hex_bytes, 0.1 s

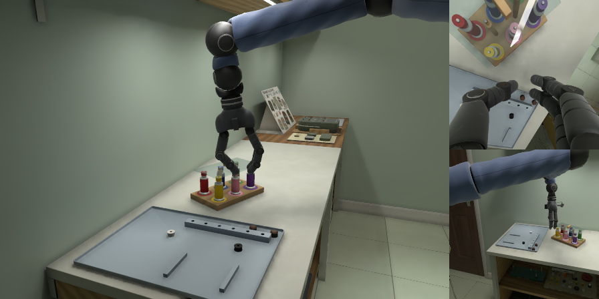R 50 300 924, 16 99 1, 99 -16 0, 22, tips 0 -23 176, 15 22 178, -15 22 178. Base. Camera 450, 0 26 97, 100 1 0

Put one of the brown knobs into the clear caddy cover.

74F8398317DB7C08D6DA3800800800800800800800800800800800800
